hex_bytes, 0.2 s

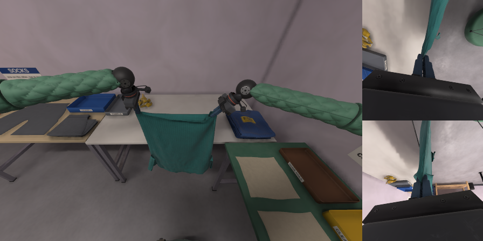R 180 421 545, -59 80 12, 0 15 -99, 3. L -240 397 544, 0 98 22, 1 22 -98, 4. Base. Head 0 40. Camera 736, 0 65 76, 100 0 0

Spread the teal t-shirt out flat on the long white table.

8B47698FC7C880F815FF980576C9547D3803801FFF800800800800800
